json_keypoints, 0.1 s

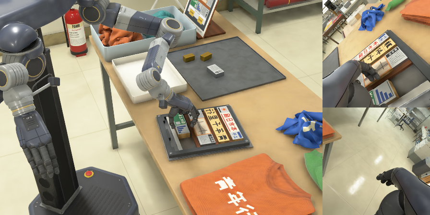R 302 -440 266, 0 0 -100, 82 -57 0, 96, tips 15 -12 123, 21 106 124, 4 106 125, -13 107 122, -28 104 102. L 492 71 53, 0 0 -100, -81 -58 0, 56, tips 15 -12 124, 24 -81 125, 6 -86 125, -10 -41 65, -21 -39 59. Base. Camera 962 -1084 1063, -35 72 -60, 91 41 -4
{"right": {"points": [302.5, -440.6, 385.7, 254.9, -407.0, 265.8, 350.0, -473.4, 265.5], "thumb": [15.0, -12.1, 123.1], "index": [21.1, 105.7, 124.2], "middle": [4.0, 106.3, 125.3], "ring": [-12.5, 106.7, 121.6], "little": [-28.1, 104.4, 102.2]}, "left": {"points": [492.7, 70.6, 173.1, 461.4, 48.9, 53.1, 523.2, 93.2, 53.1], "thumb": [15.0, -12.4, 124.1], "index": [24.0, -80.8, 125.0], "middle": [6.4, -86.2, 125.3], "ring": [-9.8, -40.9, 65.1], "little": [-21.4, -39.4, 59.3]}, "base": [0.0, 0.0, 0.000]}

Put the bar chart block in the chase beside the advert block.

{"right": {"points": [301.9, -440.8, 385.8, 254.3, -407.1, 265.9, 349.4, -473.5, 265.7], "ring": [-12.6, 106.7, 121.6]}, "left": {"points": [491.4, 93.0, 205.9, 461.4, 71.2, 85.9, 521.0, 115.3, 85.9], "thumb": [14.9, -12.7, 124.0], "index": [24.0, -80.7, 125.0], "middle": [6.4, -82.1, 125.3], "ring": [-9.8, -40.8, 65.1], "little": [-21.2, -39.4, 59.0]}, "base": [-0.1, 0.0, 0.000]}
